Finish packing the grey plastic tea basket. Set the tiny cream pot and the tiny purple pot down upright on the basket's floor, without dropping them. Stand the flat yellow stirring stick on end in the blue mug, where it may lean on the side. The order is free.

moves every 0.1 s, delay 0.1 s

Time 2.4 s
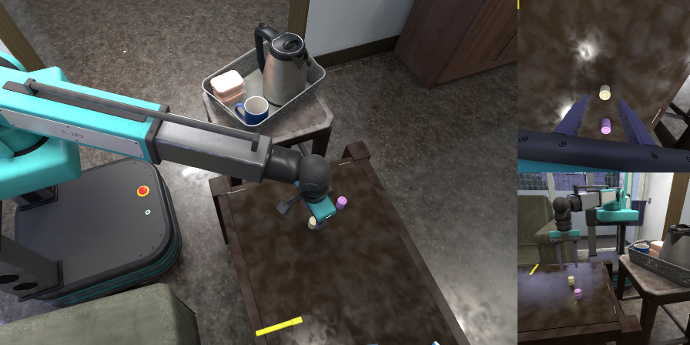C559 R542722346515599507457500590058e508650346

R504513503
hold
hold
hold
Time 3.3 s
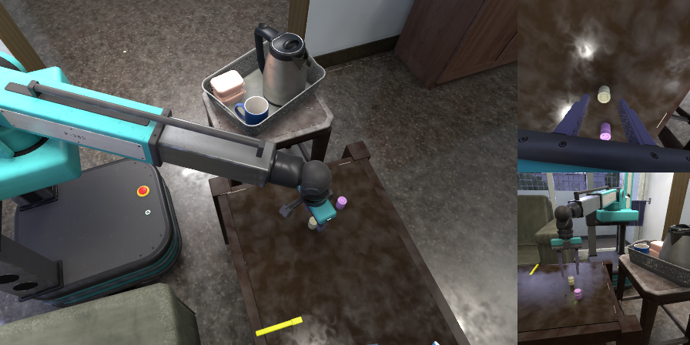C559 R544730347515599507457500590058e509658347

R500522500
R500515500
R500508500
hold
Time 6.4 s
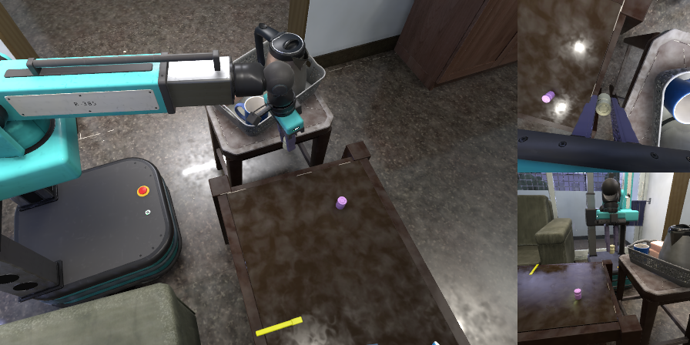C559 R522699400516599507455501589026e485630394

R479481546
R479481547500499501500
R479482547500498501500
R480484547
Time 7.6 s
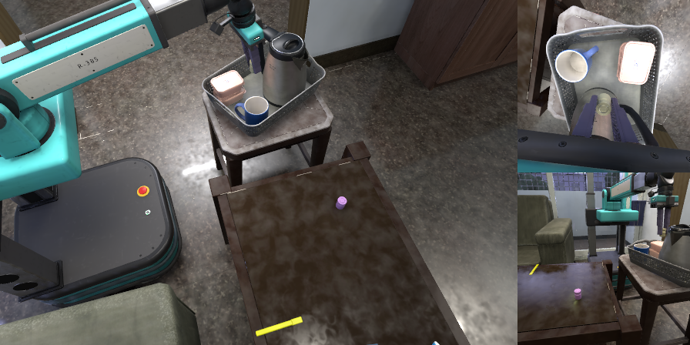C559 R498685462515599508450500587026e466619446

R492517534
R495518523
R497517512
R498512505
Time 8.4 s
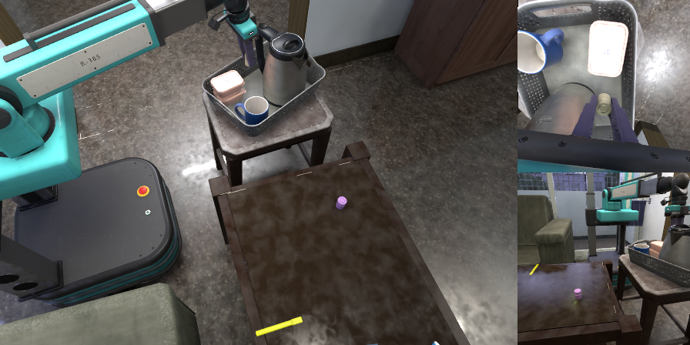C559 R495694476514599509450499587026e464626455

hold
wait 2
R500506500
R500512500
R500521500
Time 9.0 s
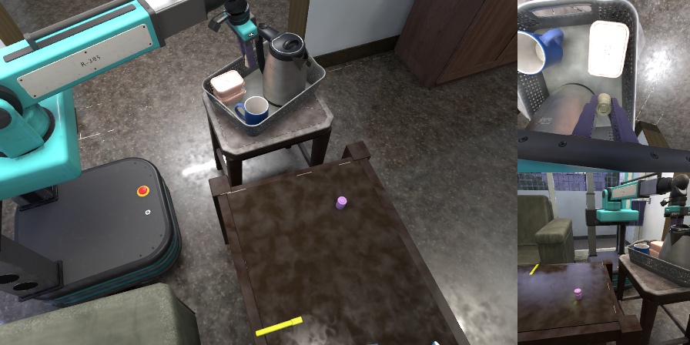C559 R495697476514599509450499587026e464628455

R500528500
R500532500
R500532500
R500532500
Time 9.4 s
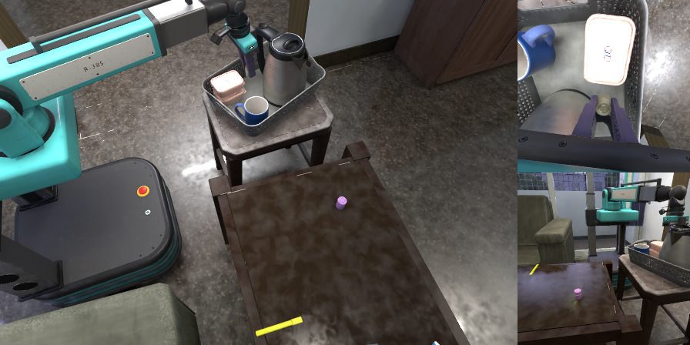C559 R495709476514599509450499587026e464639455

R500530500
R500524500
R500517500
R500511500
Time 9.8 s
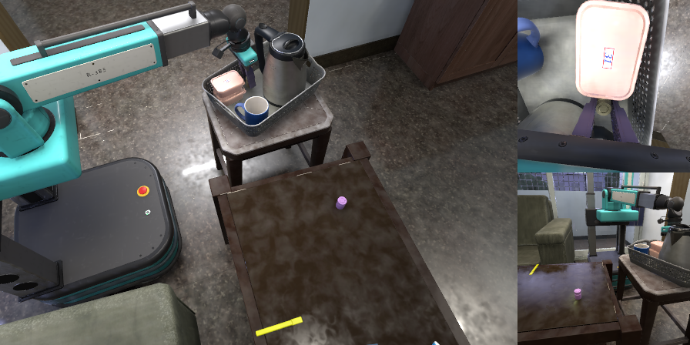C559 R495720476514599509450499587026e464648455

R500508500
R500504500
R500502500500500500512
hold
hold
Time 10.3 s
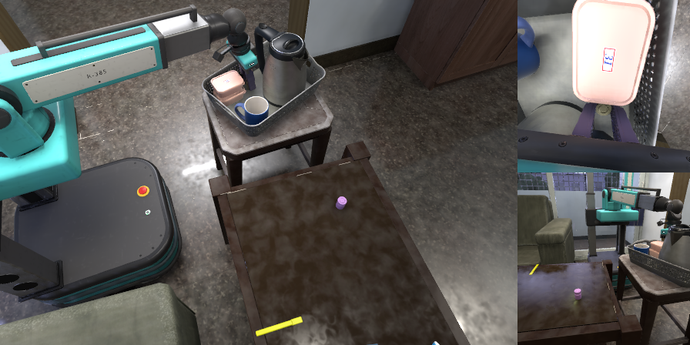C559 R495722476515599509450499587026e464649455

hold
hold
hold
hold
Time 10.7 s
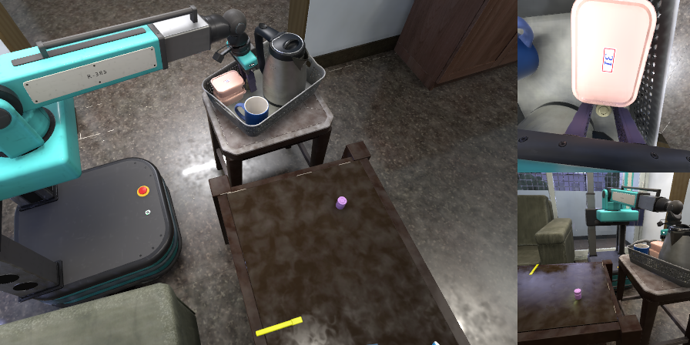C559 R495722476514599509450499587038e464650455

hold
R500492500
R500483500
R500474500
R500467500
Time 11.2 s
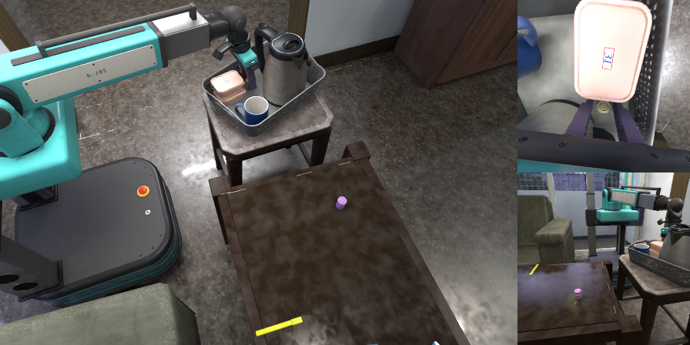C559 R495717476514599509450499587038e464644455

R500456499
R501450494499500500520
R503455479499499500500
R506465463
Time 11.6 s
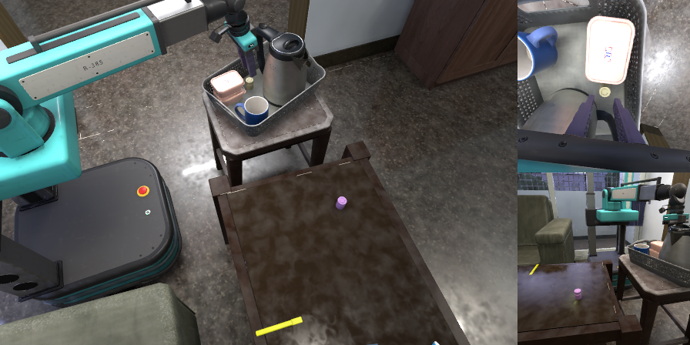C559 R495699474515599508450500587038e464628452

R513477453500497501500
R520487451500495501500
R528495452499494501500
R533500454498493501500
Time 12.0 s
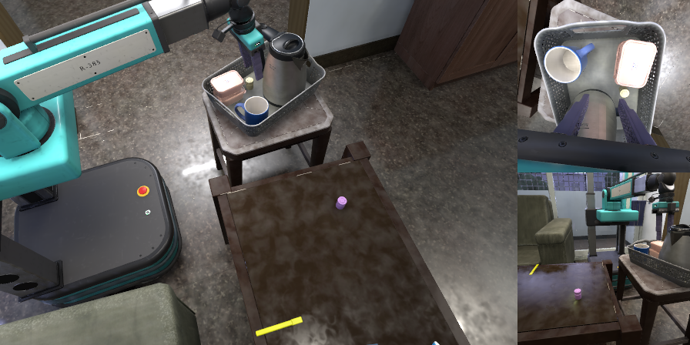C559 R501690454513599509445499584058e471623435

R536504457498491502500
R537507458498490502500
R538509458498489502500
R537510458497489501500
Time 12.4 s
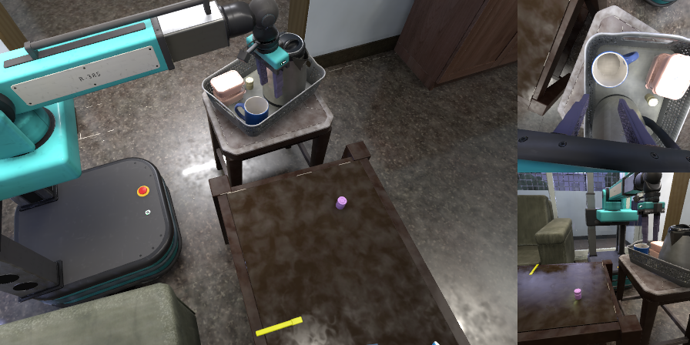C559 R516692436509599509434499576058e489624420

R536511458497489501500
R535512457498490501500
R535514456498490501500
R534515456497489501500
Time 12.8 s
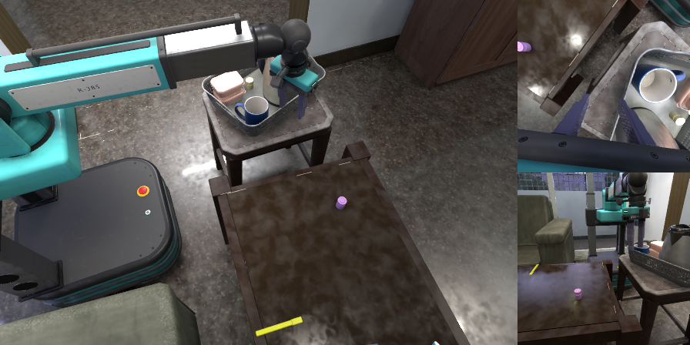C559 R531697418505600507423499564058e505628406

R533516456497489501500
R532516456497489501500
R531517455497489501500
R530518455497490501500
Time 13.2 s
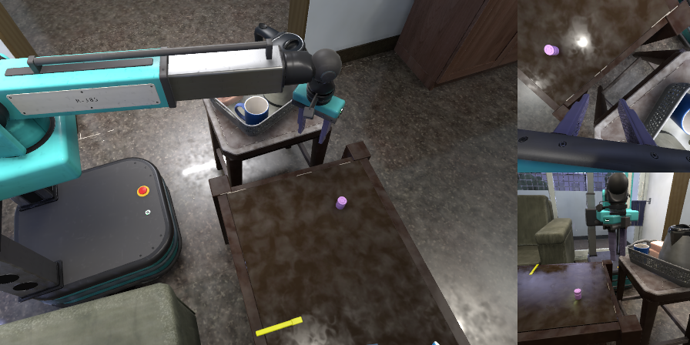C559 R545704399502600504414499550058e521634392

R530519455498491500500
R529521455498491500500
R527523455498492500500
R525524457498494500500
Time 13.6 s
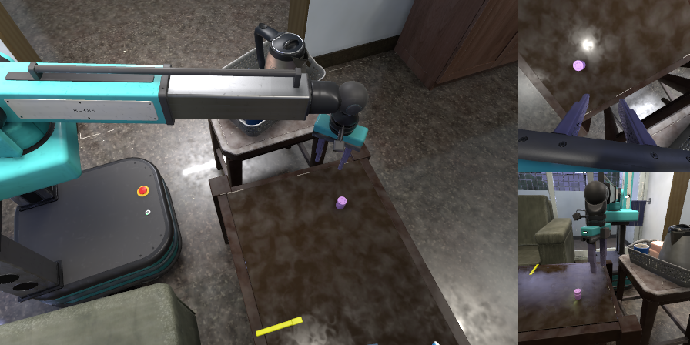C559 R557712379500600502407499538058e534642376

R521524464498496500500
R516523472
R510519482
R506516490
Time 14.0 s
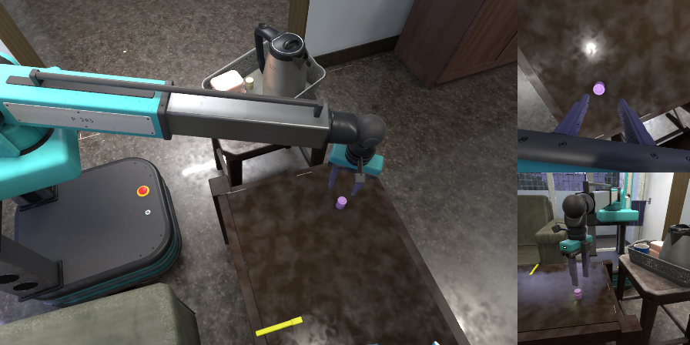C559 R565722365499600500406499533058e541651366

R502509496
R501503498
hold
R500500500
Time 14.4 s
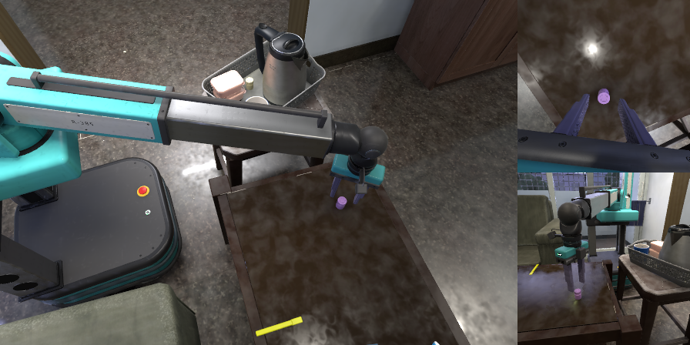C559 R566726363500600500406500533058e542653365

hold
R500504500
R500511500
R500519500
R500526500
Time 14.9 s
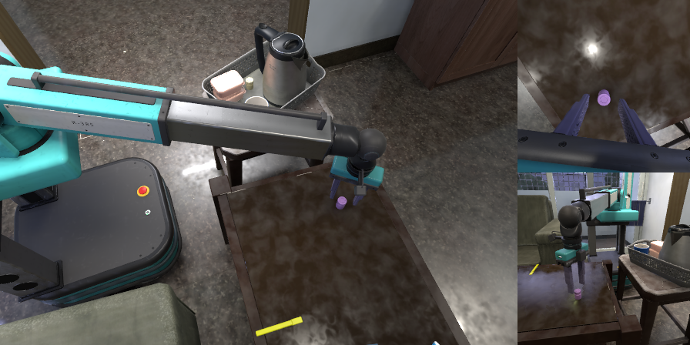C559 R566730363500600500406500533058e542657365

R500525500
R500519500
R500511500
R500505500
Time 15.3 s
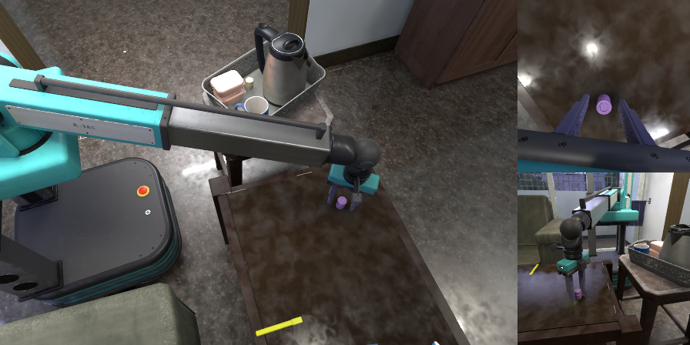C559 R566738363500600500406500533058e542664365

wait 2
R500499500500500500460
R500499500500500500460
R500500500500500500460
hold
R500500500500500500460
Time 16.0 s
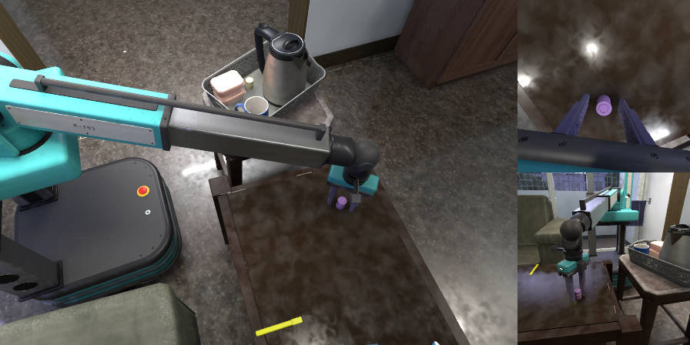C559 R566739363500600500406500533045e542665365

R500499500500500500465
hold
hold
R500499500
R500493500
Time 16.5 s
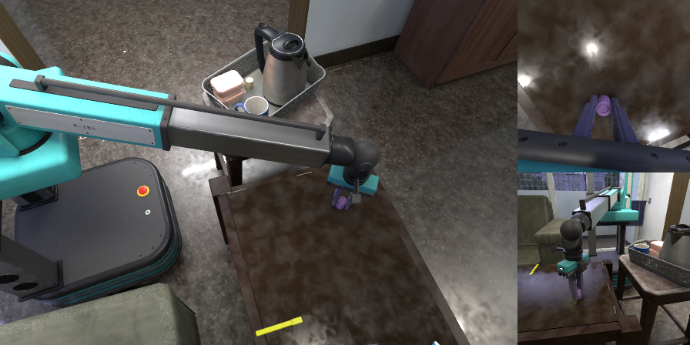C559 R566738363500600500406500533026e542664365

R499485501
R496475504500499500500
R492467509
R484463517500498500500
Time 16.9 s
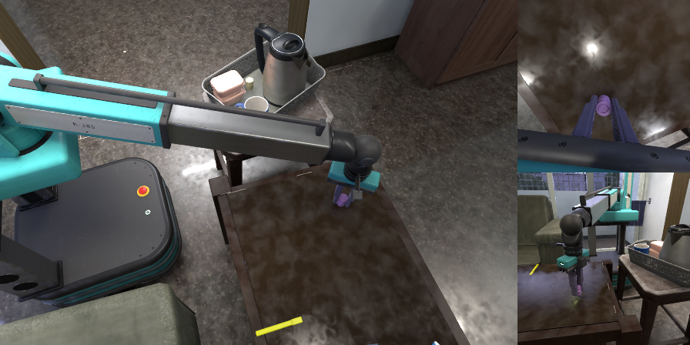C559 R565731364500600500405500533026e540656367

R476463525500496500500
R473464529500494500500
R472464529500493501500
R472466531500491501500
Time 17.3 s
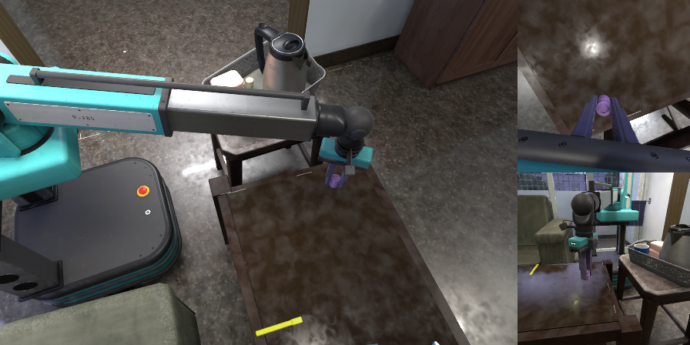C559 R556715375501600499404501527026e529642377

R470470532500490501500
R469474534501489500500
R467477535501489500500
R466480537500489501500
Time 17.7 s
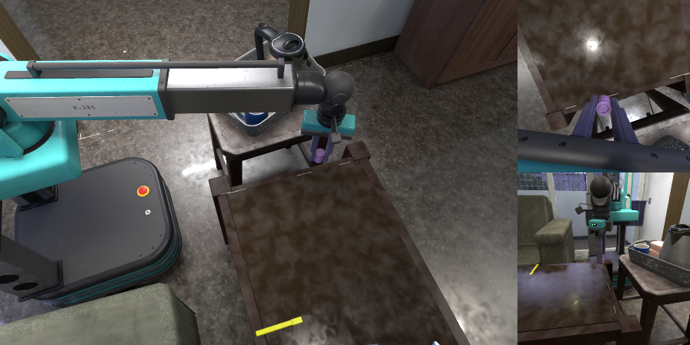C559 R543703389501600500401501512026e515632389

R466483538500489501500
R466485538500490501500
R465486538500489500500
R464489538501489500500
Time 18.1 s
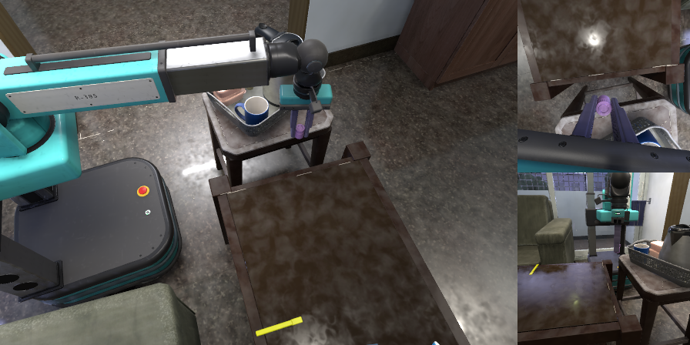C559 R528695405500600499400500496026e501626404

R464490539501489501500
R464491539500490501500
R464492539500490501500
R463494539500490500500
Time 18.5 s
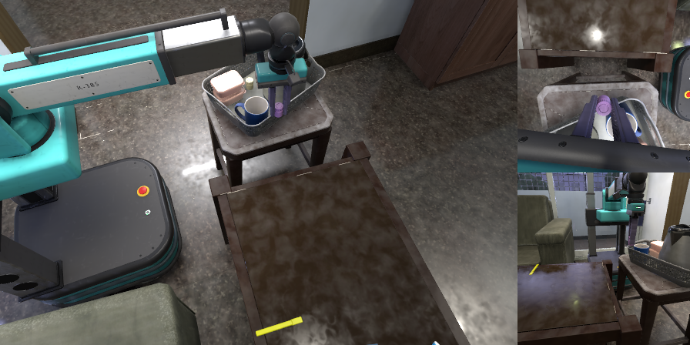C559 R513691422501600499402500480026e487623417

R464496539501491500500
R465499538501493501500
R466501536501494501500
R471504531500496501500
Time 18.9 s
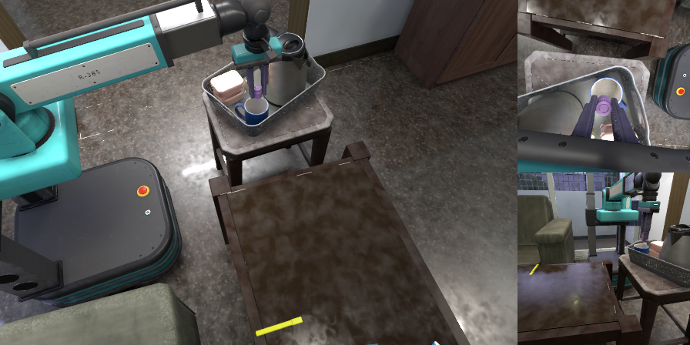C559 R498690438500600500405500469026e473622430

R477507525500498500500
R485510517
R491511510
R496507504
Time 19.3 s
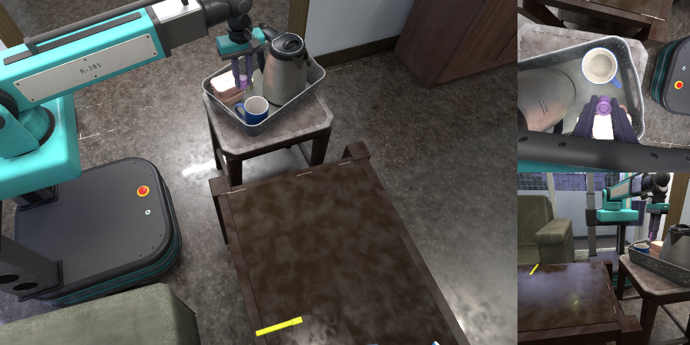C559 R489693447501600499406500466026e466625437

hold
R500500500
hold
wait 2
R500507500
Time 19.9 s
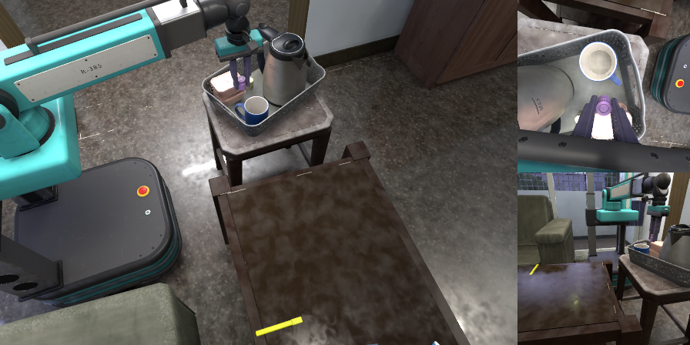C559 R489695448500600500406500466026e466626437

R500517500
R500528500
R500535500
R500538500
